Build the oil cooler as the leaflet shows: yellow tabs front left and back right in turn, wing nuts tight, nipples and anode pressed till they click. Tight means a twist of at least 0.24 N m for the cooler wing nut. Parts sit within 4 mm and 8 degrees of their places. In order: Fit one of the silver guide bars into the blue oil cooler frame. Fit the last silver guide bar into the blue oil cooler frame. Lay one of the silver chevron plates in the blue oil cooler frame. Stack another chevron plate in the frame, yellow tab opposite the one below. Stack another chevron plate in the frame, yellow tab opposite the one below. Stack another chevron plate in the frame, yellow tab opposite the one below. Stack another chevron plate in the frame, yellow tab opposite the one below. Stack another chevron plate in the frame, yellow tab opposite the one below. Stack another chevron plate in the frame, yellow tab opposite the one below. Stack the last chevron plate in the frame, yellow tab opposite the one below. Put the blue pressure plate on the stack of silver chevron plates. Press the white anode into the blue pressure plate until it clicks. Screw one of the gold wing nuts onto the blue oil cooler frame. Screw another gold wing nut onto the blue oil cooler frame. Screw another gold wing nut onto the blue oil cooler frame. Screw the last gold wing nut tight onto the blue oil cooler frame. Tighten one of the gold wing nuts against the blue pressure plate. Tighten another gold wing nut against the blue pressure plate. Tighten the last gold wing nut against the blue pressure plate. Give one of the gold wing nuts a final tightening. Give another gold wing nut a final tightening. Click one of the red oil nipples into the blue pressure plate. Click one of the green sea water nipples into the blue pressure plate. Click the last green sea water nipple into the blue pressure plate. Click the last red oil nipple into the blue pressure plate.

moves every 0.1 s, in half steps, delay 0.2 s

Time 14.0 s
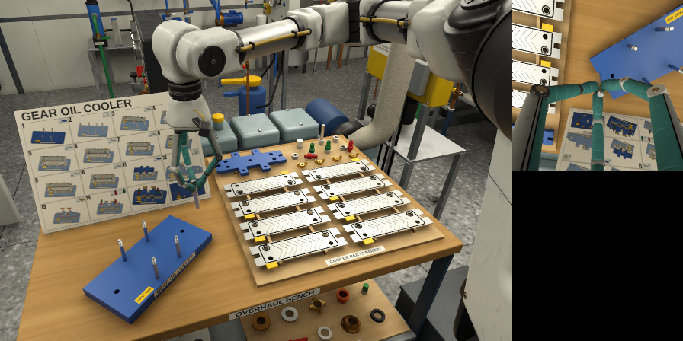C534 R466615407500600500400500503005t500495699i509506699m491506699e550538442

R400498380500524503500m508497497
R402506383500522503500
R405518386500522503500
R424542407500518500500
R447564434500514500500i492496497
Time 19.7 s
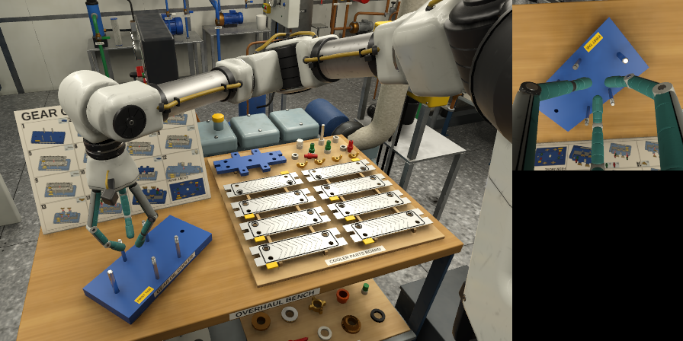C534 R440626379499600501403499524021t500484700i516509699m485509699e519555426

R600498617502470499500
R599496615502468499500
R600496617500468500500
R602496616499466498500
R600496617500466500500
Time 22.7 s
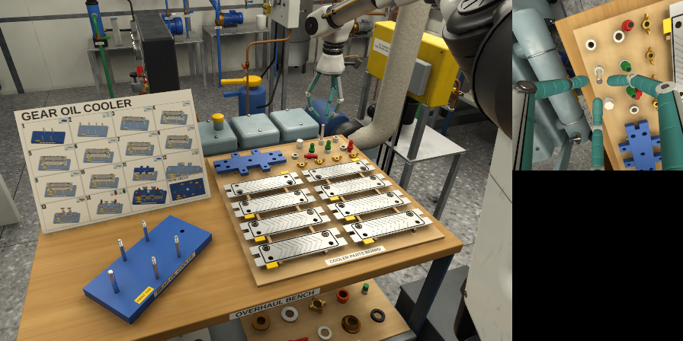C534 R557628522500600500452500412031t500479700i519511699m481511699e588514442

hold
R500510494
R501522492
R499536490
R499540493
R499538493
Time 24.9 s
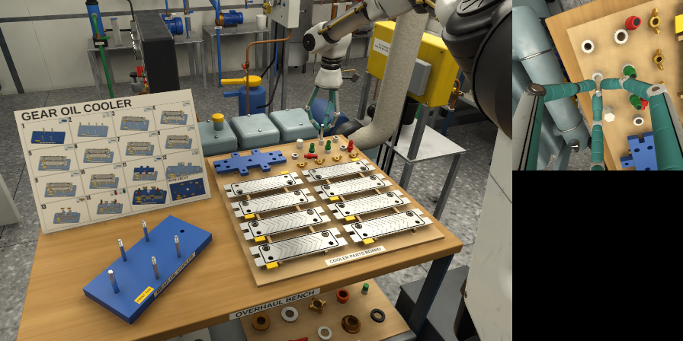C534 R557638522500600500452500412010t500491699i510506699m488506699e583519443

Rt500505498i493495497m508496497
R500486494t500506497i491495496m509495496
R500468494
R499442493m508496497
R498418489
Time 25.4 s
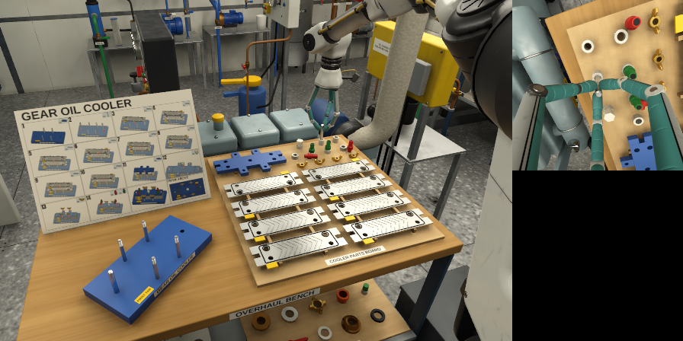C534 R557638522500600500452500412006t500493699i508504699m490506699e583519443

R483402475500496500500e537474491
R461400449499494498500e542464484
R434420422499492498500e535466485
R417450403500492500500e523474490
R403478390500492500500e509484495
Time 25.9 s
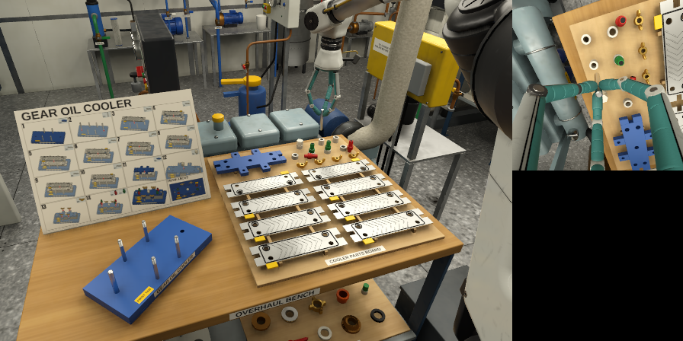C534 R553621518500600500454500411005t500493699i508504699m490506699e593510441

R399492386500492500500
R398498384498490501500
R399498386498490501500
R399498386498490501500
R399498386498490501500
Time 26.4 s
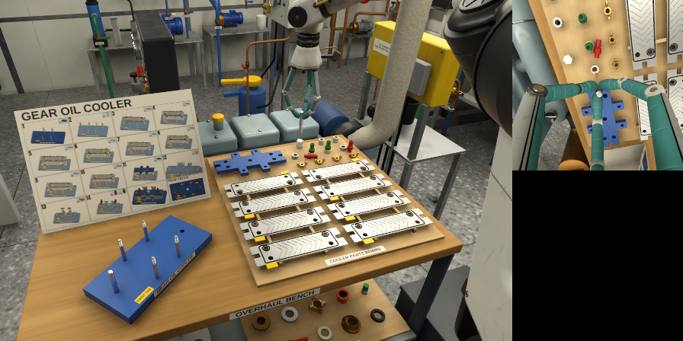C534 R533615495501600501460501409005t500493699i508504699m490506699e597504438

R398498384498490501500
R398498384498490501500
R399498386500490500500
R399498386500490500500
R399496386500488500500
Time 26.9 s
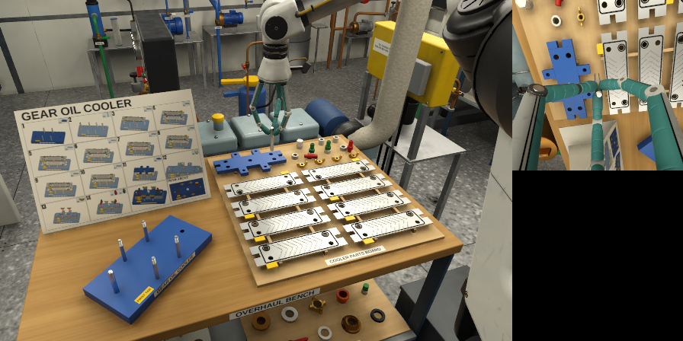C534 R510615470500600500467501406005t500493699i508504699m490506699e591507441

R401496385498488501500t500505499i490497496
R401496385498490501500
R399498386498490501500
R399498386498490501500
R399498386500492500500
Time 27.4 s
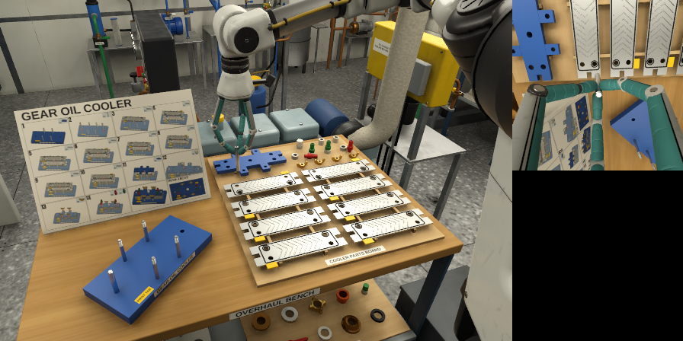C534 R487615445500600500475501403005t500493699i507505699m490506699e576520444

R404504388500492500500e393570488
R405518389500492500500e391570479
R421536407500492500500
R445560434i492496497m509496497
R471570464
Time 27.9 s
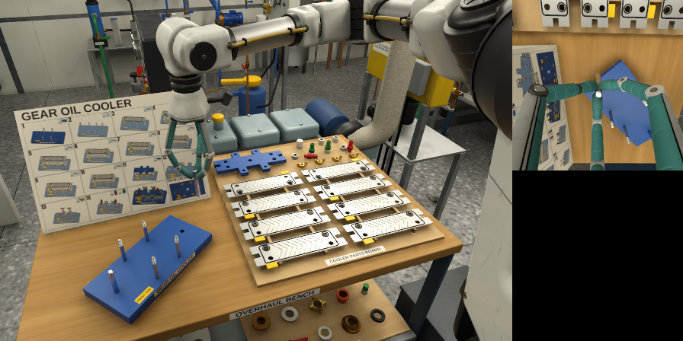C534 R467616422501600500481500402005t500493699i507505699m489506699e553537443

R491564484500498503500
R499542493
R503520497
hold
hold
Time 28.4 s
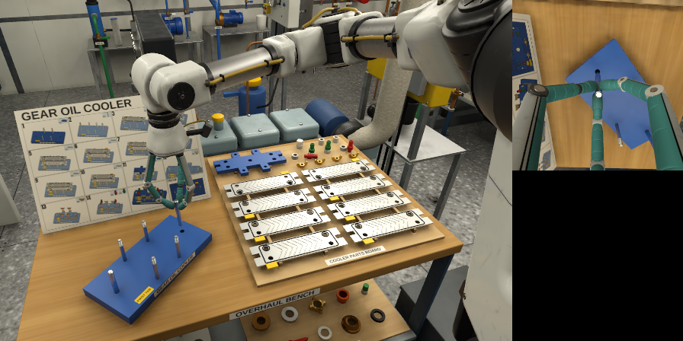C534 R457630411501600500484500401005t500493699i507505699m490506699e543546439

hold
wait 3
R503498500
hold
R502498499502500499500
R503496497
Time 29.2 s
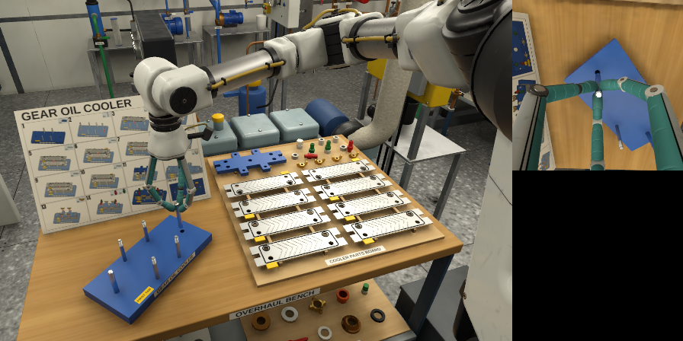C534 R457631411500600500484500401005t500493699i507505699m490506699e544546439

R502496496
hold
R502498496
R502502496
R502506496
R503508497
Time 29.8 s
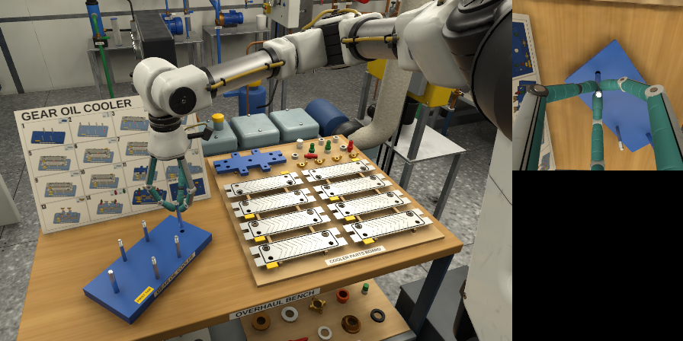C534 R457631411501600500484500401005t500493699i507505699m490506699e543546439

R503508497
R503508497
R503508497
R503508497
R500508497
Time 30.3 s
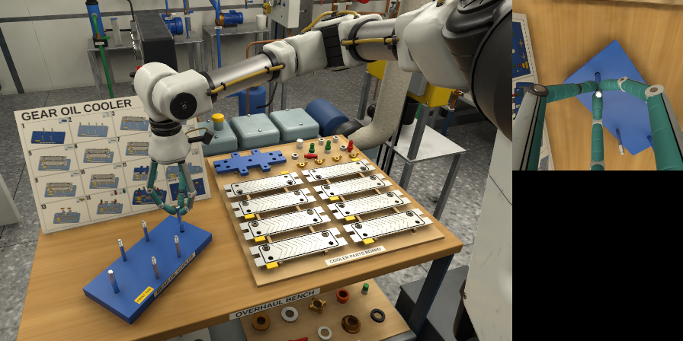C534 R457634411501600500484500401005t500493699i507505699m490506699e543547439

R500506497
R500506497
R502506499
R503508497
R503508497
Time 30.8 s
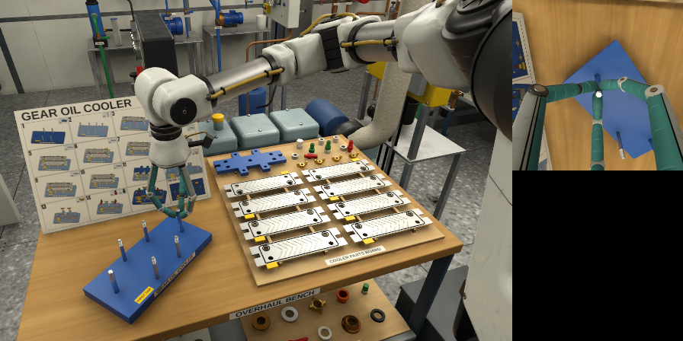C534 R457636411501600500484500401005t500493699i507505699m490506699e543548438

R503508497
R502508499
R502506499
hold
R502500496
